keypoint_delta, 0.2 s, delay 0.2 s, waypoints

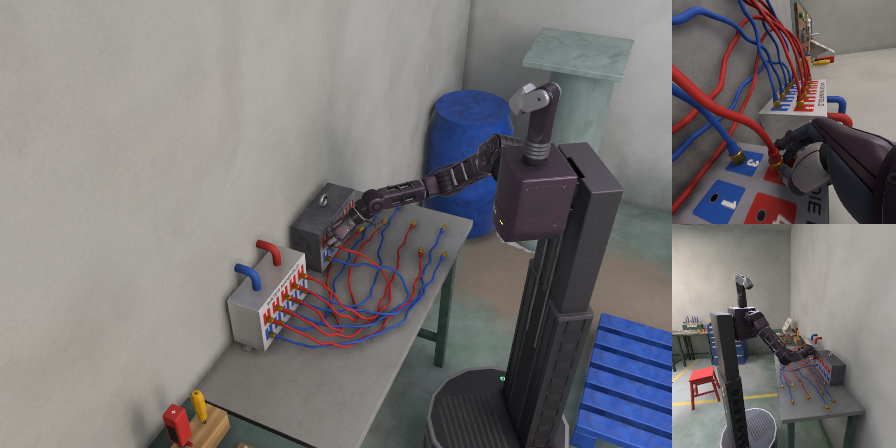R -55 1389 1659, -59 75 30, -47 -2 -88, 6, tips 7 37 99, 27 56 108, 6 57 108, -9 36 47, -19 35 42. Base. Camera 1508, -2 62 78, 100 3 0

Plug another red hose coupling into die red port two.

R540484490526504533490501486t504480505i493510497m499508498r500499506l501499505
